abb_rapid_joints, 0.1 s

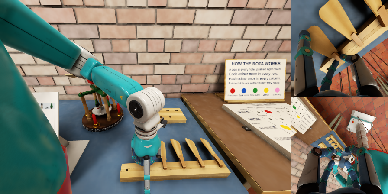R joints 81 107 -51 129 -46 79 77, 299 -298 1256, 11 40 -91, -87 48 11, 40, tips 0 -26 123, 27 0 123, 0 27 123, -27 0 123. L joints 42 50 -79 124 -128 77 41, 265 193 832, -5 -5 -100, 74 -67 0, 8, tips 0 11 123, 88 0 116, 0 -10 124, -90 0 114. Torso joints 543. Base. Head 46 28. Camera 139 66 1166, 61 64 -47, 72 -70 0
T_ROB_R: MoveAbsJ [80.7,107.4,-50.7,129.2,-45.8,78.7,76.8], vmax, fine, tool0;
T_ROB_R: g_MoveTo 39.7;
T_ROB_R: Set_thumb [0.0,-26.4,123.4];
T_ROB_R: Set_index [26.7,0.0,123.0];
T_ROB_R: Set_middle [0.0,26.7,123.0];
T_ROB_R: Set_ring [-26.8,0.0,122.9];
T_ROB_L: MoveAbsJ [41.7,50.3,-78.7,123.6,-127.6,77.2,40.9], vmax, fine, tool0;
T_ROB_L: g_MoveTo 8.1;
T_ROB_L: Set_thumb [0.0,11.0,123.4];
T_ROB_L: Set_index [87.6,0.0,115.5];
T_ROB_L: Set_middle [0.0,-10.4,124.1];
T_ROB_L: Set_ring [-89.7,0.0,114.1];
Set_torso [543.2];
Set_base [0.0,0.0,0.0];
Set_head [45.9,27.9];

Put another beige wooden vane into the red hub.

T_ROB_R: g_MoveTo 39.8;
T_ROB_R: Set_thumb [0.0,-26.5,123.4];
T_ROB_R: Set_index [27.2,0.0,122.9];
T_ROB_R: Set_middle [0.0,26.8,122.9];
T_ROB_R: Set_ring [-26.9,0.0,122.8];
T_ROB_L: MoveAbsJ [43.5,52.6,-77.5,127.2,-125.2,79.1,40.3], vmax, fine, tool0;
T_ROB_L: g_MoveTo 0.0;
T_ROB_L: Set_thumb [0.0,5.6,121.3];
T_ROB_L: Set_index [87.0,0.0,116.0];
T_ROB_L: Set_middle [0.0,-2.7,120.6];
T_ROB_L: Set_ring [-90.7,0.0,113.8];
